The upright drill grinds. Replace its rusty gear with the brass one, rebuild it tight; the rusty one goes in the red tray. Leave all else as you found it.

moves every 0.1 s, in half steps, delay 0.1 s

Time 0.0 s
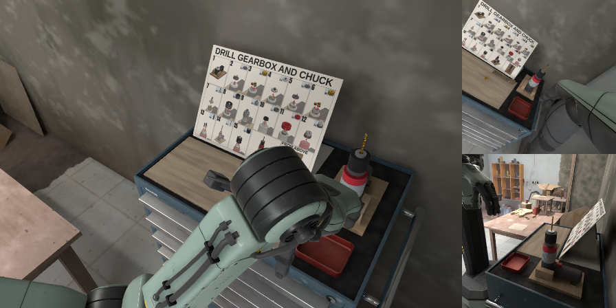C542 R525617325500600500567500574115t519487648i527625649m505626650r484626645e452625295

hold
R500494500
R500482500e500484500
R500468500e500468500
R499454502e502458501
R497452501e503456499
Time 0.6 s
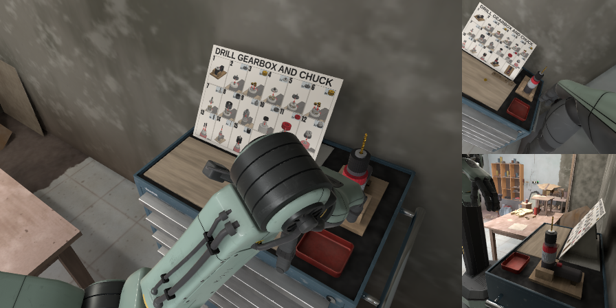C542 R525610325500600500567500574115t519487648i527625649m505626650r484626645e453618295

R498456499e502458501
R500462500e500462500
R502466501e500464500
R500466500e500464500
R500464500e498464499
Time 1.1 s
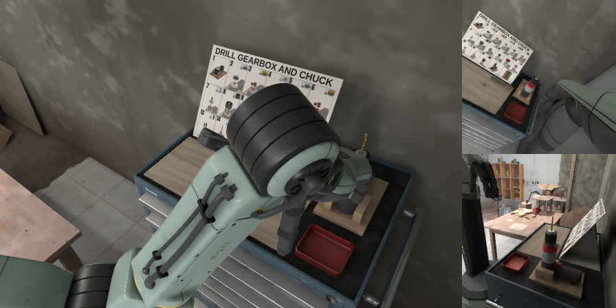C542 R525599325500600500567500574115t519487648i527625649m505626650r484626645e453607295

R500464500e497464501
R500474500e494470499
R497488501
hold
R500500500
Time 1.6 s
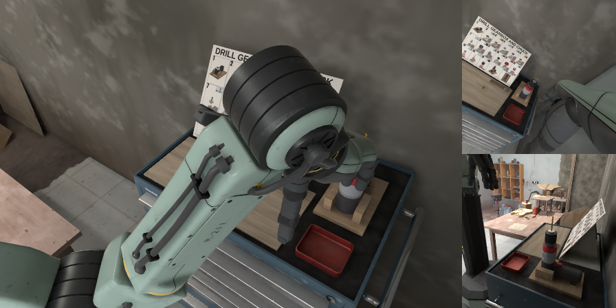C542 R525594325500600500567500574115t519487648i527625649m505626650r484626645e452601295

hold
hold
B501500500
B507500500
B518500500
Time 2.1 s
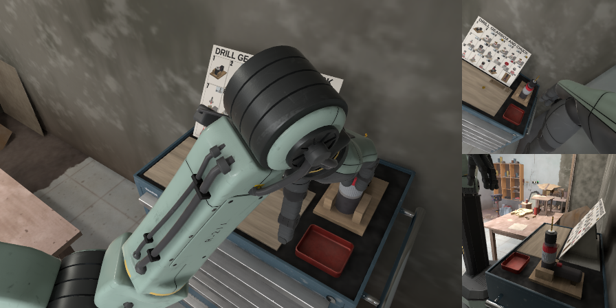C542 R526593325500600500567500574115t519487648i527625649m505626650r484626645e453601296

B530500500
B540500500
B548500500
B553500500
B553500500
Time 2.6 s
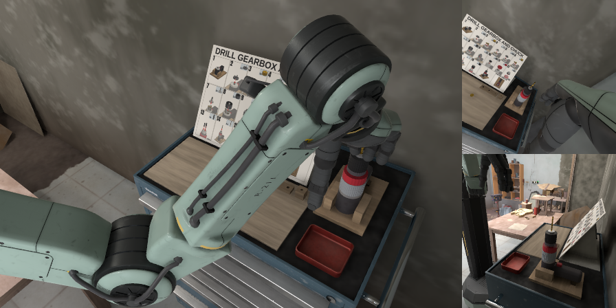C542 R541594343500600500567500574115t519487648i527625649m505626650r484626645e469601312

B551500500
B546500500
B537500500
B526500500
B513500500
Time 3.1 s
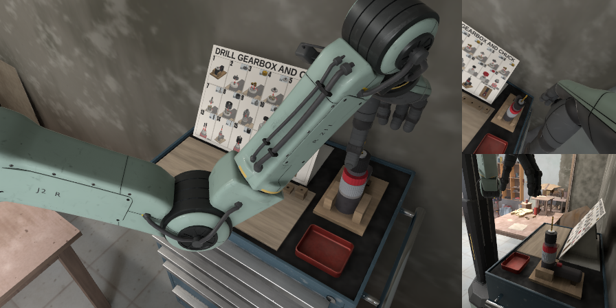C542 R557594360500600500567501574115t519487648i527625649m505626650r484626645e484601329

hold
hold
hold
hold
hold
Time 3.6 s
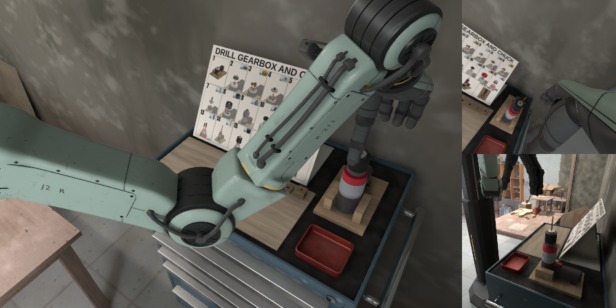C542 R557593359500600500567500574115t519487648i527625649m505626650r484626645e484601330

hold
hold
hold
hold
Ri501500500m501500500r500488501
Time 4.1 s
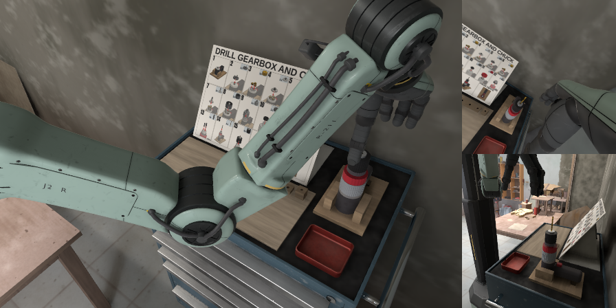C542 R557594360500600500567500574115t519487648i527625649m505626650r484626645e484601330

Ri502500500m502500500r500451492
Ri503500500m502500500r502430465
Rm502500500r503439438
Rr504471444
hold
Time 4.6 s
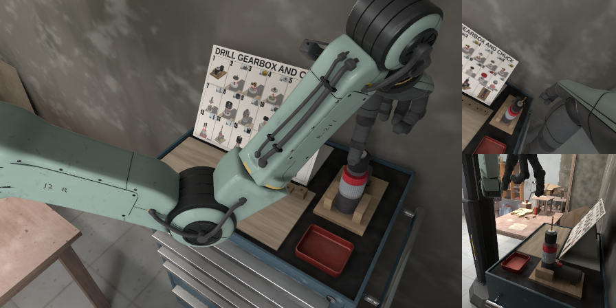C542 R557594360500600500567500574115t519487647i530625649m508626650r487548589e484601330

hold
Ri500499500
R501502503500504500500t500504501i500494501m500496500
R502502508500508500500t500507501i500491501m500493500
R504504516500516500500t500510501i500489500m500490500
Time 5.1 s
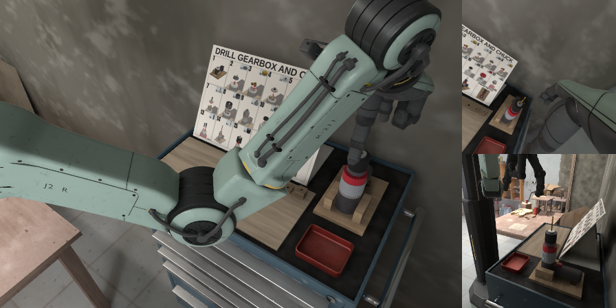C542 R557594360500600500569500572111t520491648i530619650m508622650r487548580e484602330

R506508520500524500500t500510500i500489500m500489500
R508512526500528500500t500510500i500490500m500489500
R509512531500532500500t500511500i501490500m500489500
R511512532498536499500t500511500i500496500m500489500
R509512531498536499500t500505500i500496500m500495500
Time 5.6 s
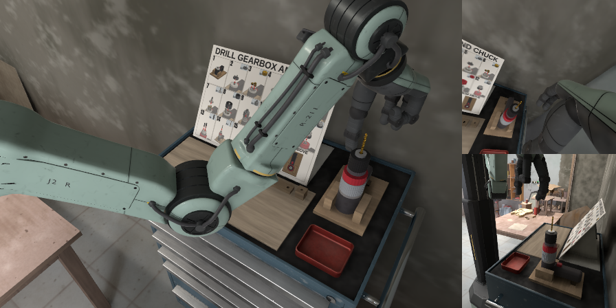C542 R560597368499600500587500550078t520507649i531603650m508605650r487548580e481604338

R508512533499536497500t500504500i500497500m500496500
R510512534499536497500t500503500r500500499
R511512532500534500500t500511500i500494500m500494499r500500497
R511512532500534500500t500501500i500499500m500499500r500501500
R511514532498536499500i500501500r500500501
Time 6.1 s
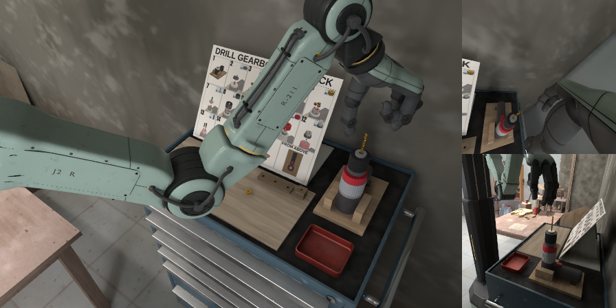C542 R563600377500600501598500517063t520516649i531598650m508599649r487548578e478605348

R509514531498536499500
R507514530498536499500
R506518525501536498500
R506522520501536498500
R505524515498534499500
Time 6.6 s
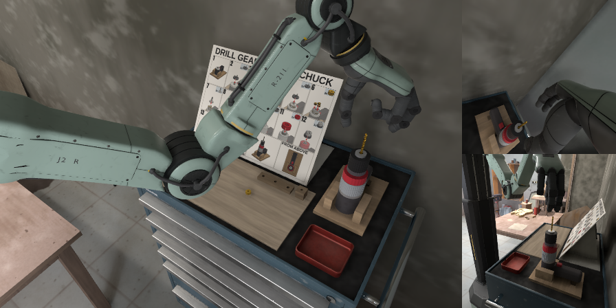C542 R565605384500600501598500482069t520512649i531600650m508600650r487548580e475604358

R504526512498534499500
R502530508500536500500
R500534504500536500500
R500534500498534499500
R500534500498534499500
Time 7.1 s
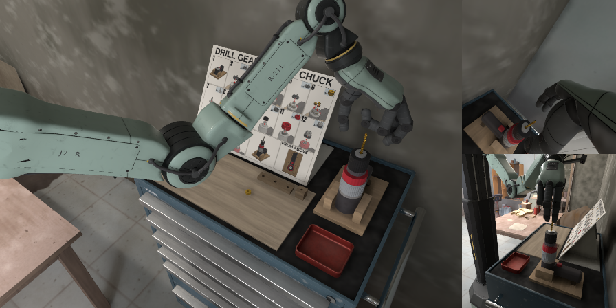C542 R566614386500600500587500450069t520512649i531600650m508600650r487548580e473604363

R499534502500536500500
R500536500500536500500
R500536500500536500500
R499536502500534500500
R500536500500534500500
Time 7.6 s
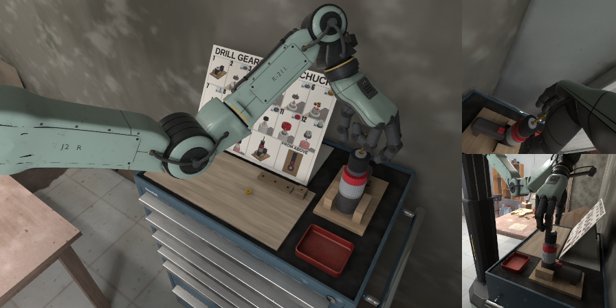C542 R566624386500600501565500424069t520512649i531600650m508600650r487548580e474600366

R500536500500536500500
R500534500500534500500
R500528500500528500500
R500524500499524502500
R500514500500516500500
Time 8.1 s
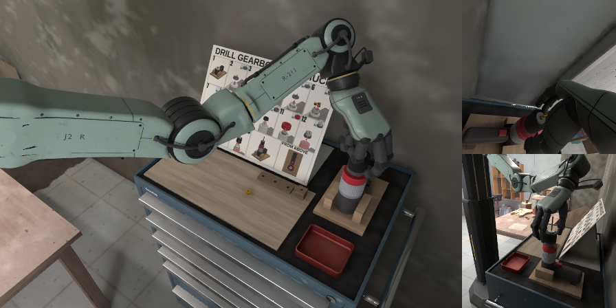C542 R566633386500600500539500408069t520512649i531600650m508600650r487548580e477593369

R500508500500510500500
hold
R500500500
hold
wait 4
R500504500t500504500i500497500m500497500
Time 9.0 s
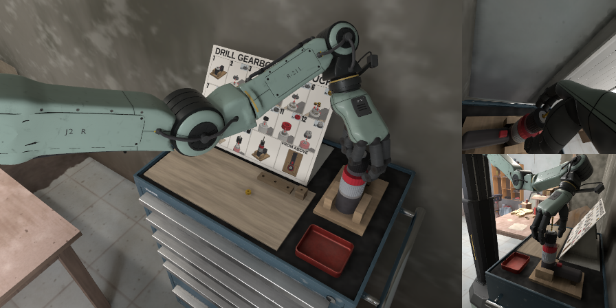C542 R566634386500600500535500406069t520512649i531600650m508600650r487548580e478591370

R500506500t500507500i500493500m500493500
R500508500t500510500i500490500m500490500
R500508500t499500500i500498500m500498500
R500508500t500509499i500496499m500496499r500500498
R502506501t500499500i500498500m500499500r499500500
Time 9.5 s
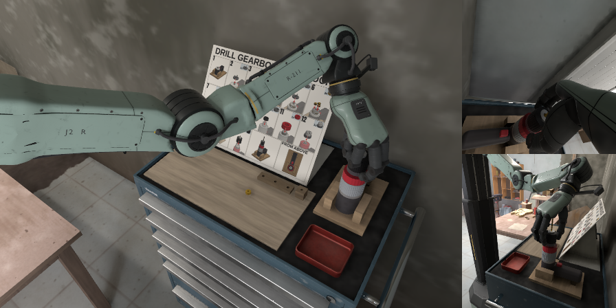C542 R566636386500600500535500406055t519519649i531593650m508593650r487548580e478591370

R502506501t500503500i500495500m500495500
R500506500t500504500i500495500m500495500r500500501
R500508500500502500500t500508500i500492500m500492500
R500506500t500511500i500491500m500490500
R500502500500500500500i500496500m500496500
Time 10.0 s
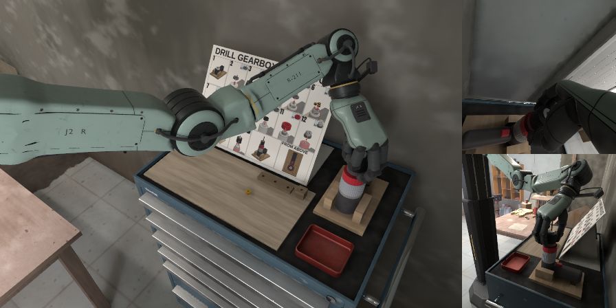C542 R566638386500600500534500406037t520528649i531583650m508584650r487548580e478591370

R500500500500498500500t500500499m500499500
R499502502500496500500t501513496i499494498m500494497r500501498
Rt502526492i498487496m500487495r500500496
R500500500500498500500t503534489i498483495m499483494
R500498500500496500500r500500496
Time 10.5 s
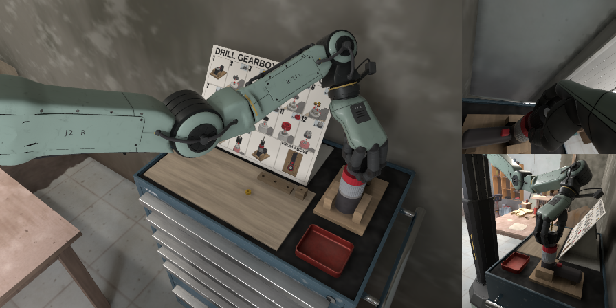C542 R566638386500600500537500407033t520530648i530582649m508582649r487548577e477592370

R500498500500484500500r500500497
R500498500501470498500m500484494r500500497
R500498500501454498500t501532489i498483495r500500497
R502498501500442500500
R502498501500432500500t497533489m501486495r500501497
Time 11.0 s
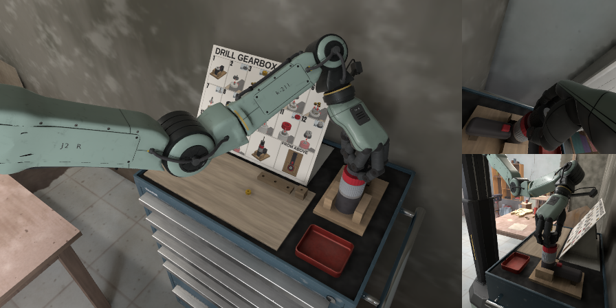C542 R566638386500600500565500424033t524530648i530582649m507581649r487549572e471604365

R502498501500424500500
R502498501501420498500i499483496r500501497
R500500500503420499500t500531490i499485496r500501498
R500500500502420501500
R500500500502422501500t502528492i498487497m499486495r500502499
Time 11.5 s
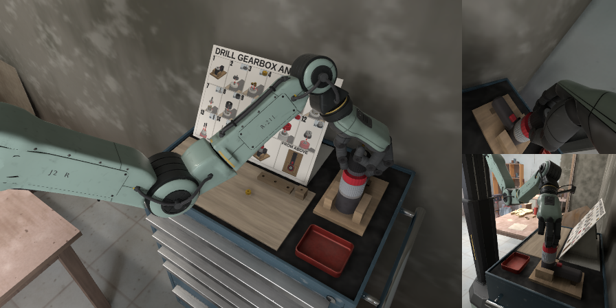C542 R566638386500600500599500488033t518530648i532580649m509582650r487550568e465618353

R500500500502424501500t502527492i498488497
R500500500502424501500t502526493i498489497m499487495
R500500500502424501500t502525493m499488495
R500500500502424501500i498490497
R501500498502424501500
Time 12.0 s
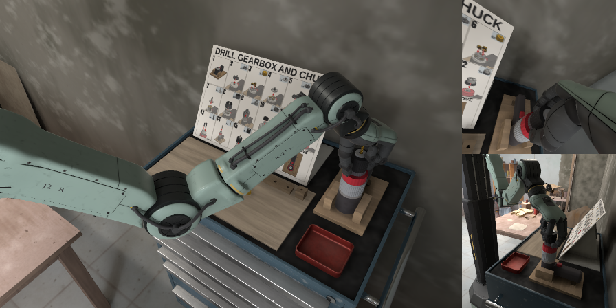C542 R566638386501600499582500558033t518529648i531580649m507582649r487552568e469617343

R503500499502422501500t503528492i498489497m500487496
R502500501501424503500t503530491i498487496m500486495
R502498501501428503500t502531490
R502498501501434503500
R502498501501438503500t501525493i499489497m500489496
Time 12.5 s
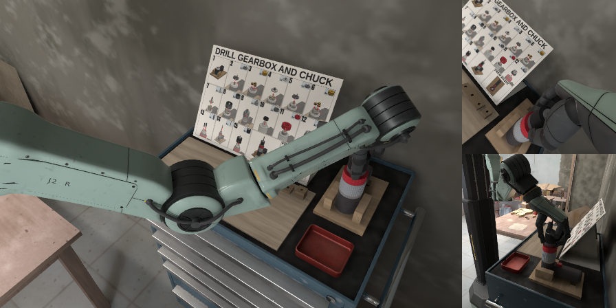C542 R566638386501600500525500597033t520529648i530580649m508581649r487552568e481603339

R502498501502448501500t500510498i500496499m500496499
R502498501502462501500t499500500i500501500m500501500
R500498500499480502500t499500500
R500498500t499500500i499501500m500501500
R499496502499502502500t499500500m500501500
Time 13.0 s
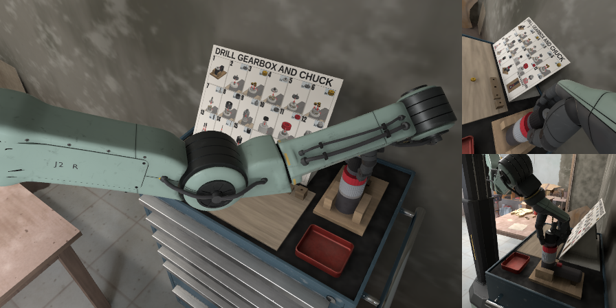C542 R566638386501600500496500600037t521526649i531582650m508583650r487552568e488592340

R499496502501504503500t499498500i500502500m500503500
R500498500501510503500t499496499i500506500m500506500r500499503
R498498499500522500500r500498507
R498498499500538500500r500497508
R497498501500552500500t499500500r500498508
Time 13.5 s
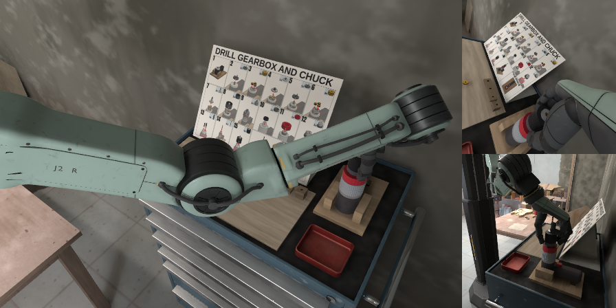C542 R566637386500600501514499599047t520522648i530588650m508589650r487549574e485599339

R497498501499562502500
R499498502500568500500r500500503
R499498502500568500500t500501500
R499500502500568500500r500500501
R500498500498570499500
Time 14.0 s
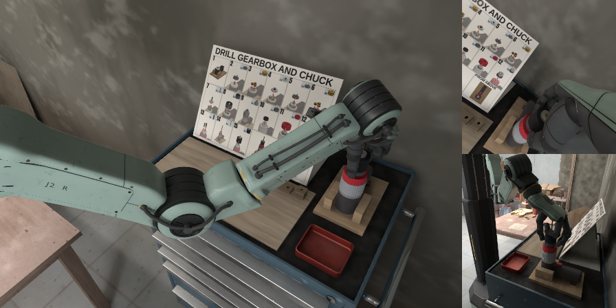C542 R566636386500600501570499571047t519523648i530589650m508589650r487549579e472614341

R499498502498570499500
R499498502497570501500
R500498500497570501500
R500498500498570499500
R499498502498570499500
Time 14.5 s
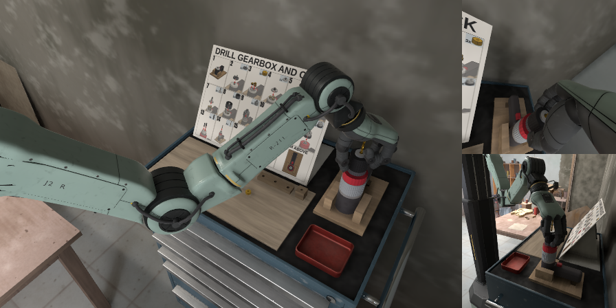C542 R566635386500600501599499511047t519523648i530589650m508589650r487548579e465618349

R499498502497570501500
R501498503497570501500
R501500503499570502500
R499498502499570502500
R500498500496570502500
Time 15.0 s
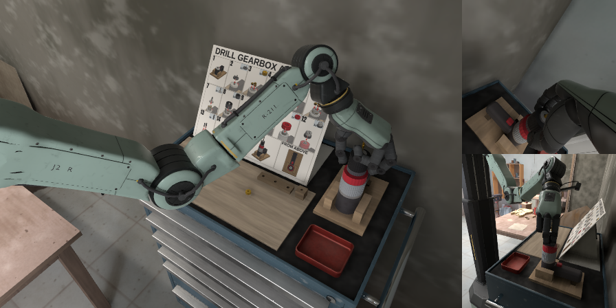C542 R566635386501600502584500446047t519523648i530589650m508589650r487548579e468611360

R499498502496570502500
R499496502497566501500
R499496502499560502500m500499500
R500496500499546502500t500504500i500496500m500495500
R501496498499530502500
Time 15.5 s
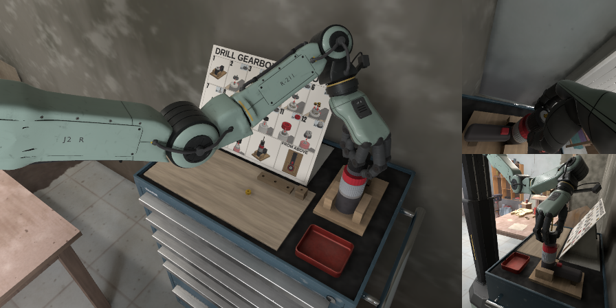C542 R566634386500600500541500409045t519524648i530588650m508588650r487548579e477593369

R498498499500514500500m500495500
R498498499500504500500t500503500i500496500m500495500
Rt500503500m501500500
Rt500499501i500496501
R499500502500498500500t501510498i500497499m500494498r500500499
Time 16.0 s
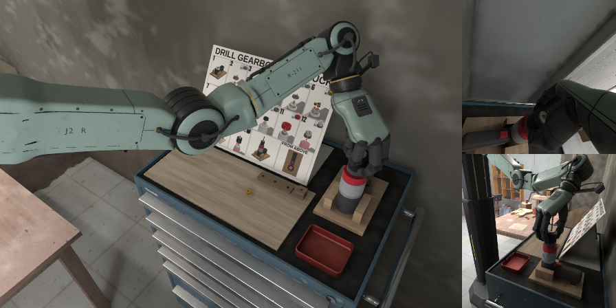C542 R566634386500600500535500406038t519527649i530583650m508584650r487548579e478590370

R501500503500486500500t502521495i499491498m499488496r500500496
R501500503500472500500t502522494i499490497m499488496
R500498500500458500500r500500496
R500498500500446500500t502522494i499489497m500488496r500500497
R500498500500438500500t501523494m500487496r500500497
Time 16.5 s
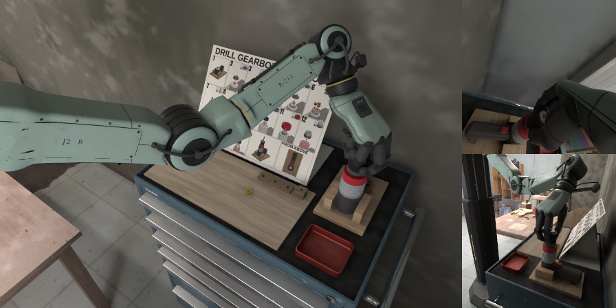C542 R566634386500600500562500421034t520530648i531582650m508583650r487549574e473602366

R500500500501430498500t502525493i498488497m500486495r500500497
R500500500501424498500t502524493m500487495r500501497
R500500500500422500500t502523493i499489497r500501497
R500500500500420500500t501522494i499490497m500488496r500501497
R500498500502420501500
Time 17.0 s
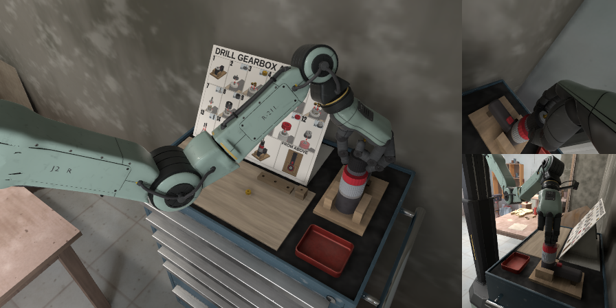C542 R566634386500600499598500482034t520529648i531582649m508582649r487550570e466616355

R502498501502420501500m500489496r500501498
R502500501503420499500
R500500500503422499500i499491498r500502499
R500498500502422501500t502522494
R502500501502422501500
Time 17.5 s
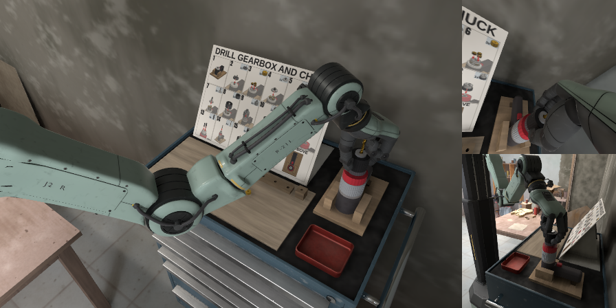C542 R566634386500600499584500555034t519529648i531582649m508582649r487552567e470616344

R502500501502424501500
R499498502502424501500
R501500503502426501500
R502500501501432503500
R499498502501436503500t500519495i499492498m500491497
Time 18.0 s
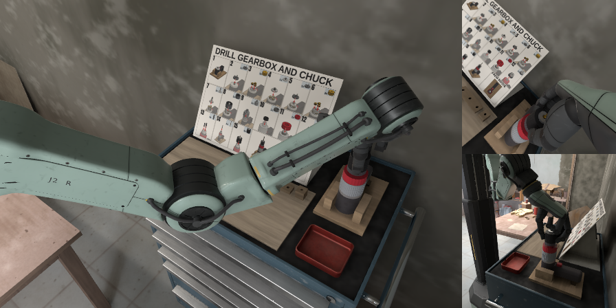C542 R566634386501600500528500596034t520529648i531582649m508582649r487552567e482603340

R499498502502446501500t500509498i499496499m500496499
R499498502502460501500t499500500i499500500m499500500
R499498502500476500500t500499500i500501500m500501500
Ri500501500m500501500
Rt499500500i500501500m501501500
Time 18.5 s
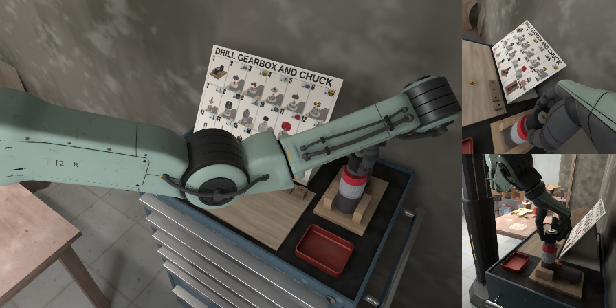C542 R566634386501600501496500600038t521526648i531583650m508583650r487552567e489591340

R500500500499504502500t499499500i500502500m500502500
R500500500499514502500t499497500i500504500m500504500
R500502500500526500500
R498502499500540500500
R497500501500554500500i500502500m500502500r500498505
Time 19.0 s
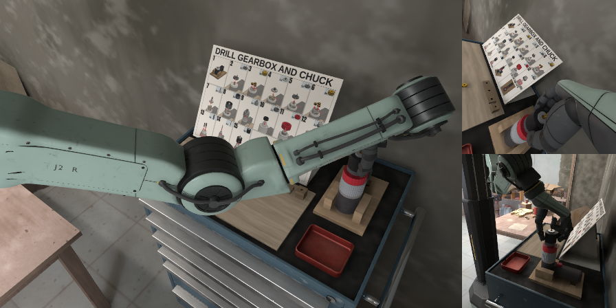C542 R566634386500600500515500599045t520523649i531587650m508587650r487552567e485598339

R497500501500564500500m500502500r500499506
R498502499500570500500r500499506
R499502502500576500500i500501500r500499506
R499500502500580500500r500498505
R499500502498580499500r500498505
